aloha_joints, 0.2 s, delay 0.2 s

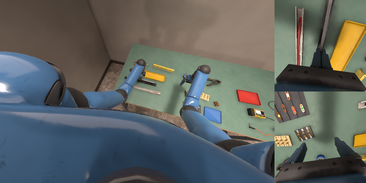R joints 10 25 78 0 -103 -10, 579 -299 130, 0 0 -100, 0 100 0, 94. L joints -10 22 71 0 -93 -79, 562 134 62, 0 0 -100, 100 3 0, 7. Torso joints 815. Camera 86 17 867, 38 12 -92, 30 -95 0
[-0.166, 0.382, 1.237, 0.004, -1.618, -1.374, 0.07, 0.166, 0.441, 1.360, 0.000, -1.801, -0.166, 1.00, 0.815]

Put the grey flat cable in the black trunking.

[-0.167, 0.383, 1.196, 0.004, -1.579, -1.373, 0.00, 0.166, 0.441, 1.361, 0.000, -1.801, -0.166, 1.00, 0.815]
